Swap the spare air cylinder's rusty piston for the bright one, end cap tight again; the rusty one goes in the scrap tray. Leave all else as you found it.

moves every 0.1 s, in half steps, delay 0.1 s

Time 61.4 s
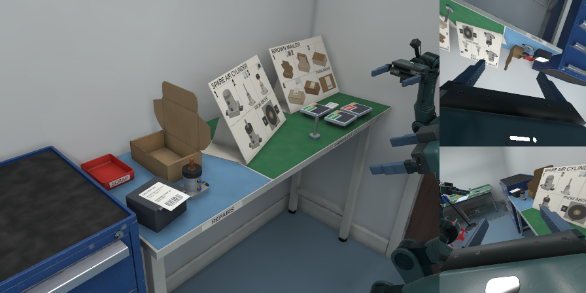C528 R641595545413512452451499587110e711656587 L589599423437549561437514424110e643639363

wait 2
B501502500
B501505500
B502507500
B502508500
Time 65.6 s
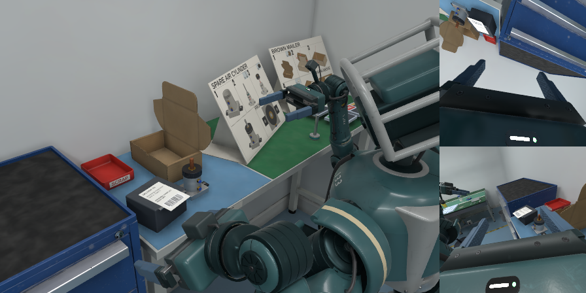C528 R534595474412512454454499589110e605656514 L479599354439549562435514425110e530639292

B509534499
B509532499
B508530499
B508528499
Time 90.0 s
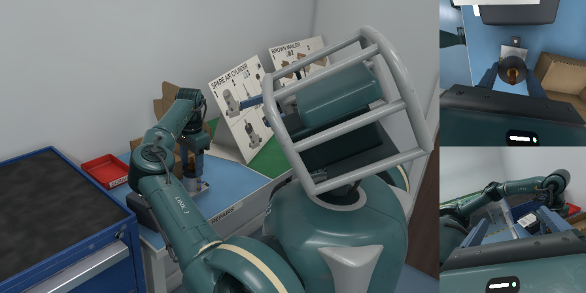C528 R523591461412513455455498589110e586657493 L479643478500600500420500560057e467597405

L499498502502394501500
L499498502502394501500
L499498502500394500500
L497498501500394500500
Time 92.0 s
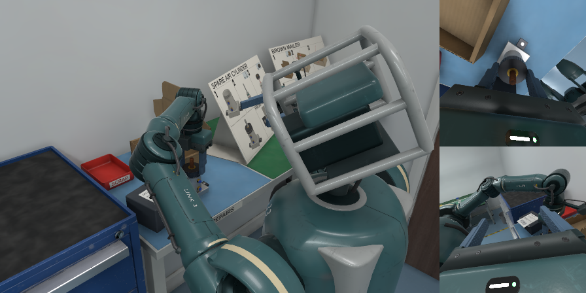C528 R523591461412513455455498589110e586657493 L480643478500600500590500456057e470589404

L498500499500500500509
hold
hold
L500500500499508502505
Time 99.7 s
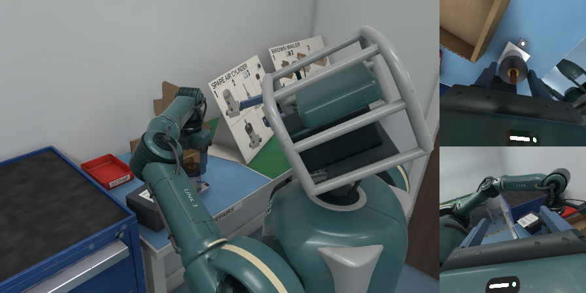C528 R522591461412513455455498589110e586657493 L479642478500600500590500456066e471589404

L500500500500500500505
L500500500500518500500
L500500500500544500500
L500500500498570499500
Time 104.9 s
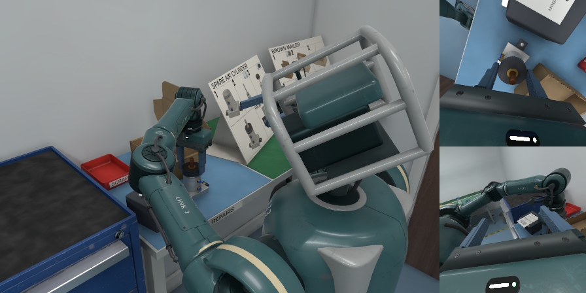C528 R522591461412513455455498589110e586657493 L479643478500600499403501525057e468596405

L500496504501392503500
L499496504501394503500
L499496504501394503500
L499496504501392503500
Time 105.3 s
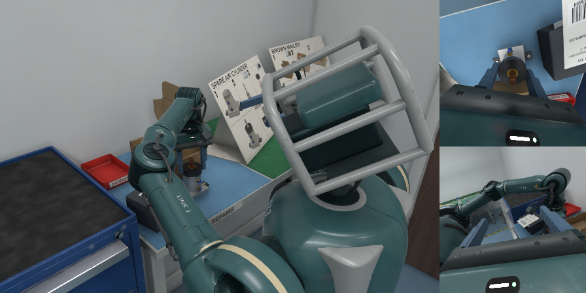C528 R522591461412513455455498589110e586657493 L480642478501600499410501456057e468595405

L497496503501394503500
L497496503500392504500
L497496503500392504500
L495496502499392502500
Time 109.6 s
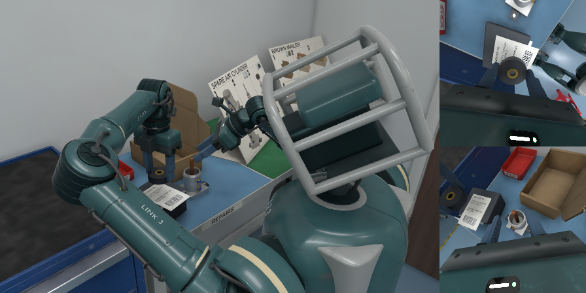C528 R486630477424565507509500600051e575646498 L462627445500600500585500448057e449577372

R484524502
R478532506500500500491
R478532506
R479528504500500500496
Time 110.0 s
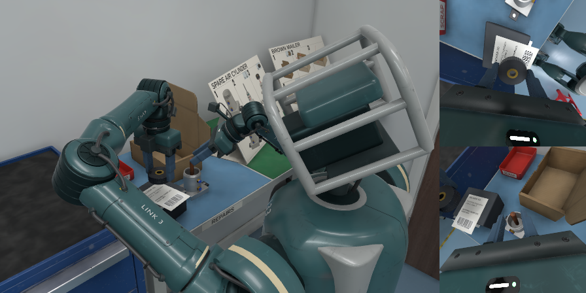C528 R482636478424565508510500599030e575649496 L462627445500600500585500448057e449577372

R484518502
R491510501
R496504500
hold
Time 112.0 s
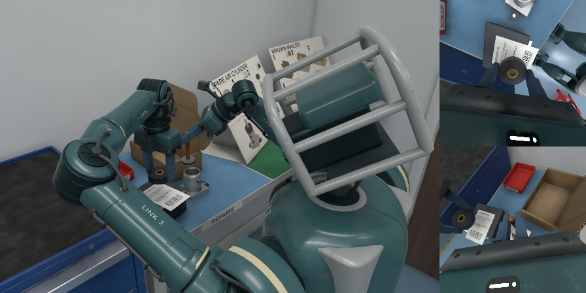C528 R473617480424565508511500599011e560636497 L462626445500600500585500448057e449578372

R410474524500506500500
R402480525502506501500
R398482528501506503500
R401484531501506503500
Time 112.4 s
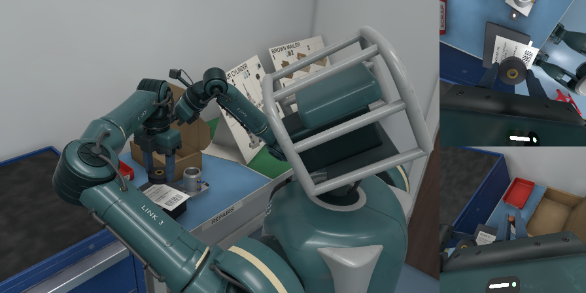C528 R452612486425565511515500599011e546627492 L462627445500600500585500448057e449578372

R400488533501508503500
R401498531501508503500
R403510528502508501500
R407522521502508501500
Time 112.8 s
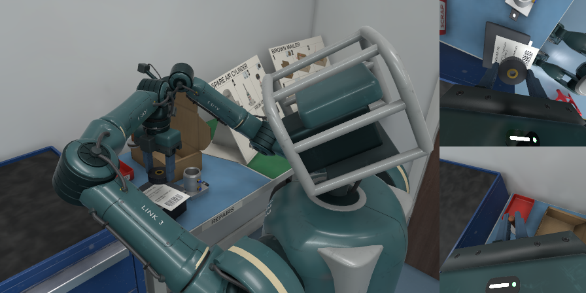C528 R430612493426565515520500598011e533618482 L462627445500600500585500448057e449578372

R412534516501508503500
R426546513501506503500
R444552510502504501500
R465550505
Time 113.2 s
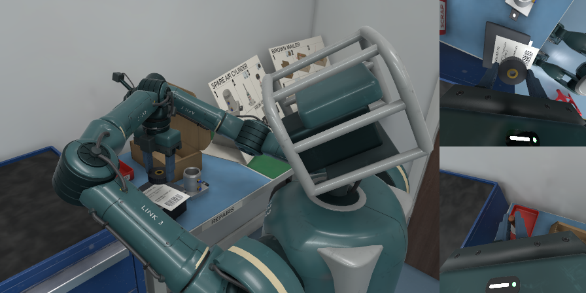C528 R414622495426565518524500597011e522612470 L462627445500600500585500448057e449578372

R481544503501502503500
R495532502
R500518500
R500506500
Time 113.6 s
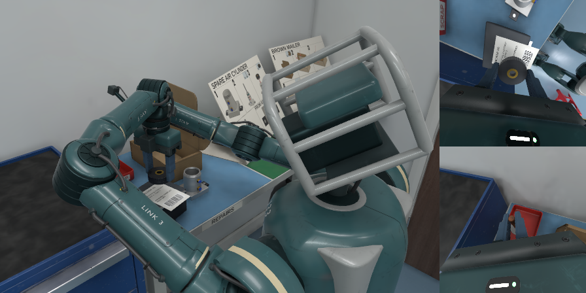C528 R412629496426564519525500597011e522616469 L462627445500600500585500448057e449578372

hold
hold
hold
R500508500
R500518500
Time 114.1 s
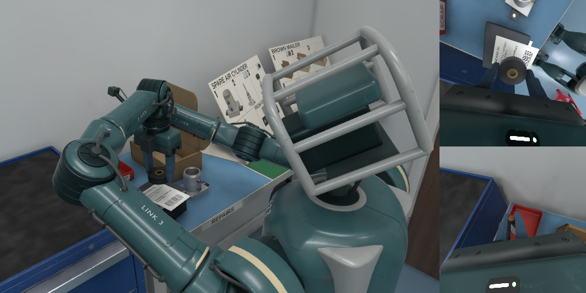C528 R411630495426564519525500597011e522616469 L462627445500600500585500448057e449578372

R500534500
R500544500
R500544500
R500536500
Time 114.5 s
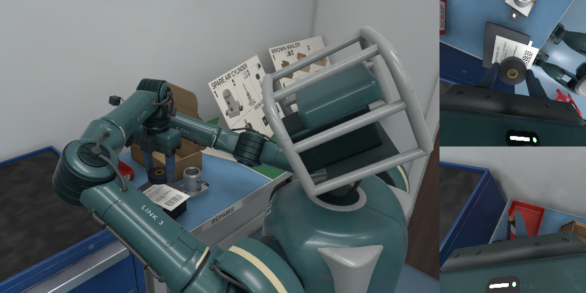C528 R411639496426564519525500597011e523622471 L462627445500600500585500448057e449578372

R500522500
R500510500
R500504500
R500502500500500500519
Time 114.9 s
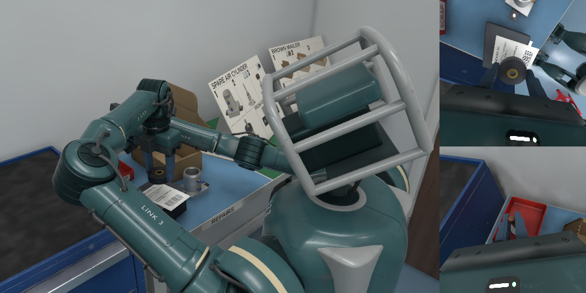C528 R411642496426564519525500597011e523624471 L462627445500600500585500448057e449578372

hold
hold
hold
hold
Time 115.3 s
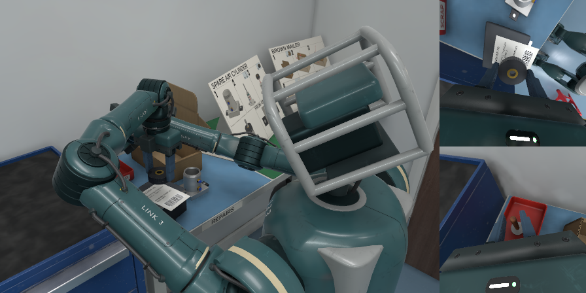C528 R411642495426564519525500597030e523624471 L462627445500600500585500448057e449578372

hold
R507492499501500498504
R515482495501500498513e509506510
R526468493500500500500e518512520
R541458490498500499510
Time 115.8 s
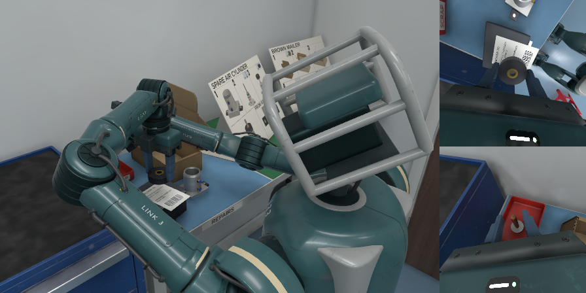C528 R415638495426565519525499597043e525625474 L462627445500600500585500448057e449578372

R556450490498504499500
R569448489498508499500
R583452492499512497500
R591458494497514497500
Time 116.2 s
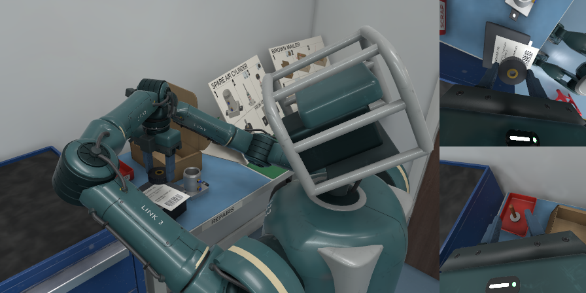C528 R430627493428565523530500595050e534627483 L462627445500600500585500448057e449578372

R595460493497516497500
R599460495498518495503
R601460495498520495500e533500524
R601460495497520497500e540484529
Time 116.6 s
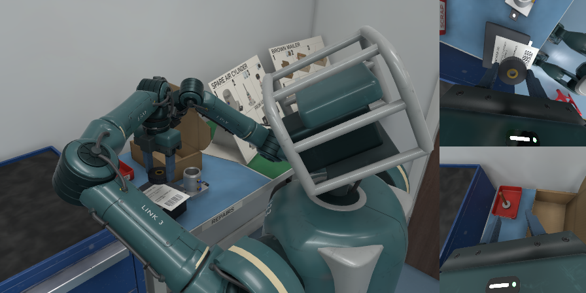C528 R452617492433567532543500590053e543628490 L462627445500600500585500448057e449578372

R599462495497518497500e557454540
R601460495498518495500e569434543
R602462498496518494500e574434536
R600466504496518494500e577434529
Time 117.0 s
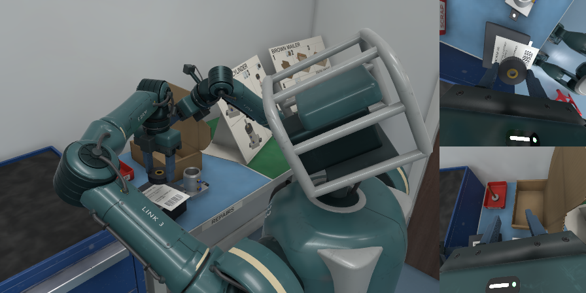C528 R471610491438569539553500585053e553620497 L462626445500600500585500448057e449578372

R600478514497518497500e591442526
R599492527499518497500e604452520
R598504541499518497500e598476514
R596514551498518499500
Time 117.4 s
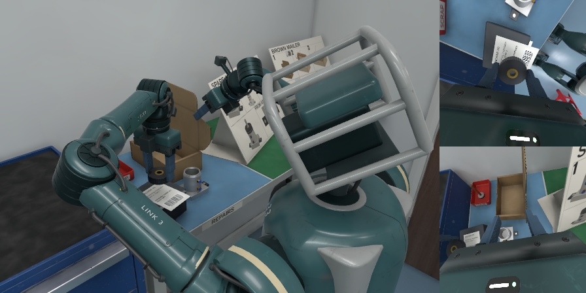C528 R493606495446570546564499577053e573607502 L462627445500600500585500448057e449578372

R593520557498516499500
R595518558498516499500
R593518557501516498500
R593518557501518498500
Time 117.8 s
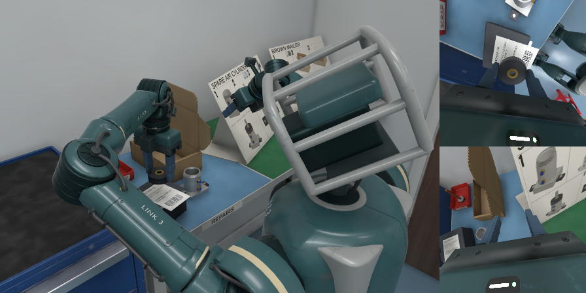C528 R516610509453570554575499567053e600612503 L462626445500600500585500448057e449578372

R593520557500518500500
R595520558500516500500
R596520556500516500500
R596520556500518500500
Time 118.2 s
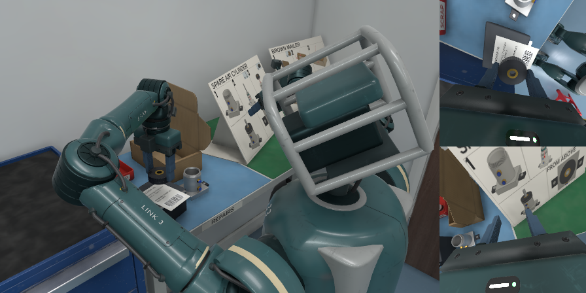C528 R537615521460570559583499556053e622615495 L462627445500600500585500448057e449578372

R595520558502520501500
R593520557502520501500
R594524555504522501500
R595526558506526502500
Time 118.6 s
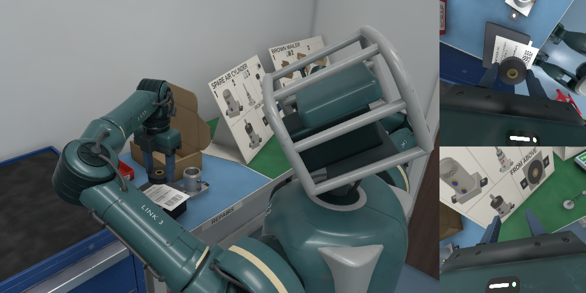C528 R558619534470569566590498543053e640614482 L462627445500600500585500448057e449578372

R593526557506528502500
R594526555506528502500e542492448
R592526554506528502500e536496454
R590526556506526502500e526496463
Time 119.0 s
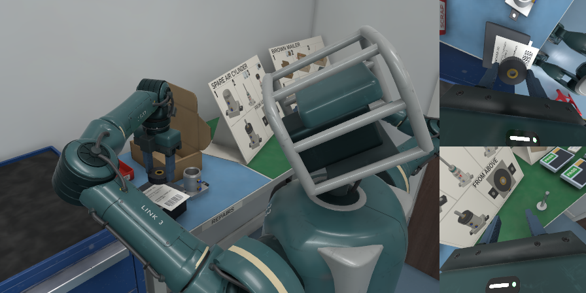C528 R578625546483565574597499523053e650612471 L462627445500600500585500448057e449578372

R575528554506522502500
R558528549506518502500
R534526538502512501500
R515520528500506500500
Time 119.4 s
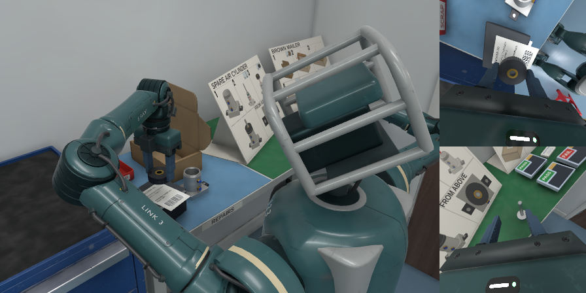C528 R591631557492563578600500510053e652611467 L462626445500600500585500448057e449578372

R504512517
R501506509
R499502502
hold
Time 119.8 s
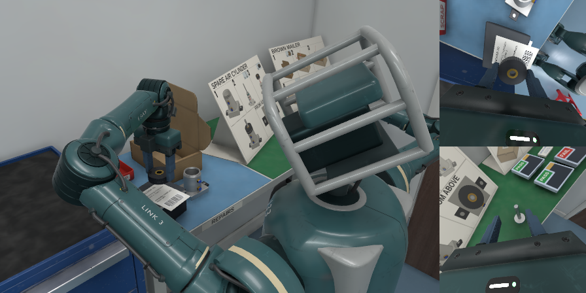C528 R592632559493563578600500509053e652611468 L462626445500600500585500448057e449578372

R500500500
hold
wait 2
R504506506502502501500
R509516515502502501490
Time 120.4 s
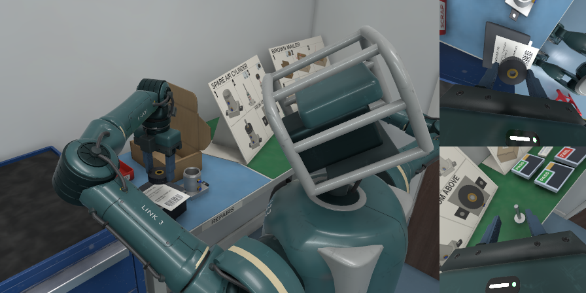C528 R592633560493562578600500509053e652611468 L462627445500600500585500448057e449578372

R511528526500502500500
R509534536500502500482
R505536541
R502532538500502500492
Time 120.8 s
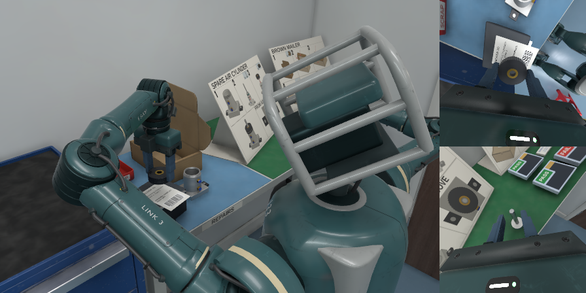C528 R594640567494562578600500507031e650611471 L462627445500600500585500448057e449578372

R500522528
R498512514
hold
R499500502
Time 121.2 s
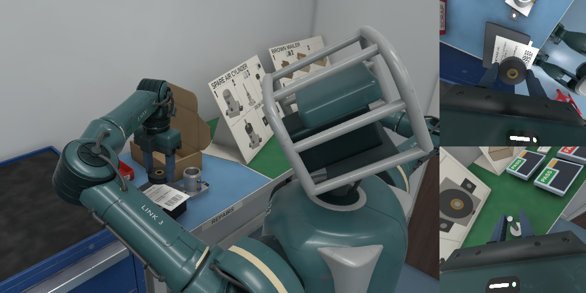C528 R594643571495562578600500507026e648612473 L462627445500600500585500448057e449578372

R500500500500500500474
hold
hold
hold
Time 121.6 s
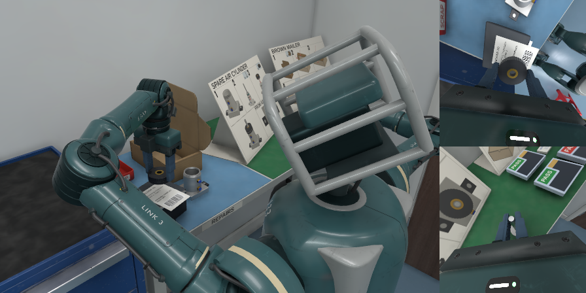C528 R594643571495562578600500507011e648612474 L462627445500600500585500448057e449578372

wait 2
R500490500
R498478499
R496460499500498500500
R492448493
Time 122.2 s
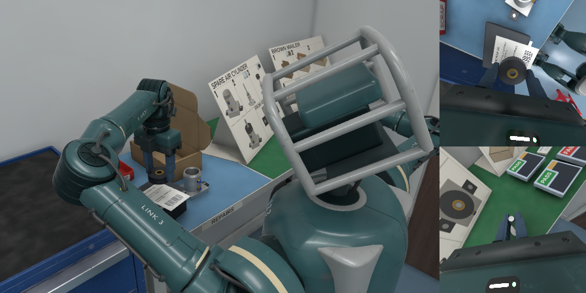C528 R594641571495562578600500507011e648612474 L462627445500600500585500448057e449578372

R480446481500492500500
R463450470498486499500
R445462454496482499500
R428474443494476498500
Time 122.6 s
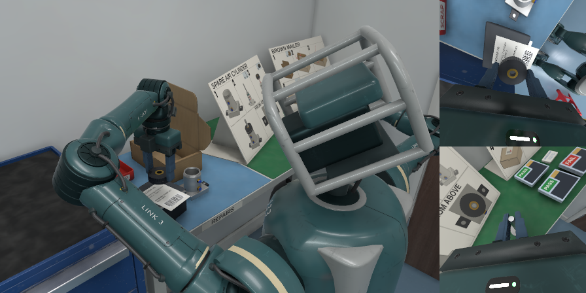C528 R588629566489563577599500514011e647612475 L462626445500600500585500448057e449578372

R420482436495472496500
R419484433493472497500
R419484433493472497500
R417484432493472497500
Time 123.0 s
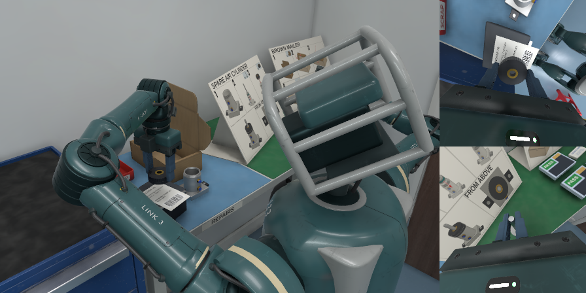C528 R570625551476567570594498534011e644613478 L462627445500600500585500448057e449578372

R419486433494472498500
R420486431496472499500
R420486431496472499500
R421486429497472501500
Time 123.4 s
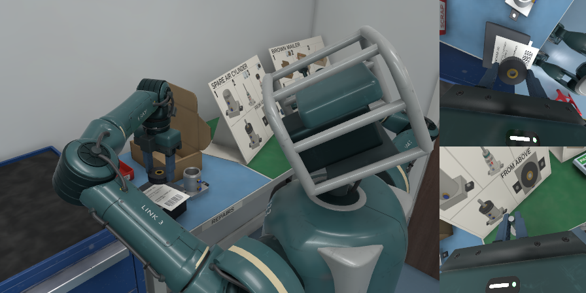C528 R553622536463570561585498553011e637614485 L462627445500600500585500448057e449578372

R421486429499472502500
R421486427499472502500e450504534
R421486427497474501500e446498537 Le501498498
R421488427500474500500
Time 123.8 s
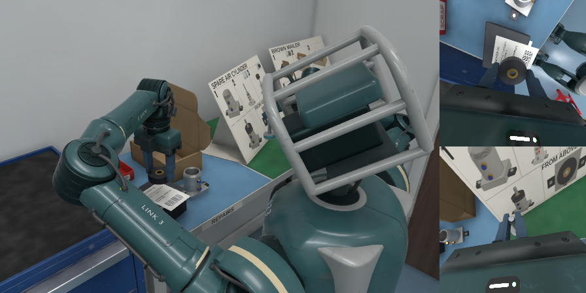C528 R535619520451571551572500570011e627615493 L462626445500600500585500448057e449577372

R421488427500472500500
R421488427499472502500
R419490433500472504500
R414494435502470505500
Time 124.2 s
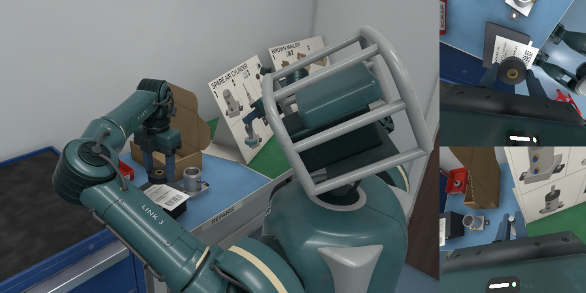C528 R518617504441570539555501583011e611615500 L462626445500600500585500448057e449577372

R412498439502468505500e428500518
R412500441504468506500e429502515
R411500443503468508500e431504511
R410502444503466508500
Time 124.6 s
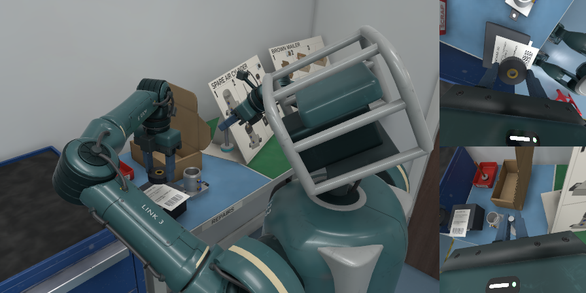C528 R501616493431568527537501593011e599615503 L462627445500600500585500448057e449577372

R419506450503470508500
R431514457504474506500
R453518468502482505500
R470522479501488503500
